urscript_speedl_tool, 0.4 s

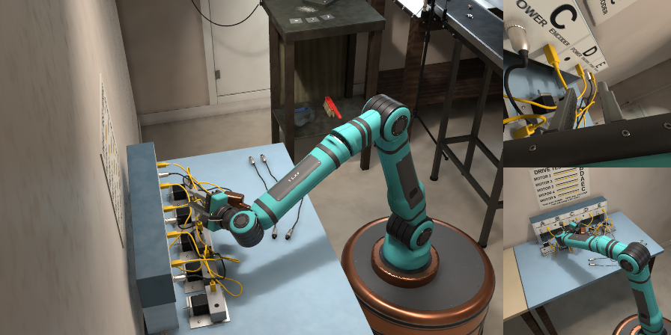R -223 1104 1358, -73 3 68, 18 -96 23, 32. Base. Camera 1283, -2 59 81, 100 4 0

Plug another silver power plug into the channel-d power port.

speedl(in_tool([-0.105, 0.076, 0.039, 0.11, -0.22, 1.16]), a=5)
rq_move(181)
set_base([0.000, 0.000, 0.000])
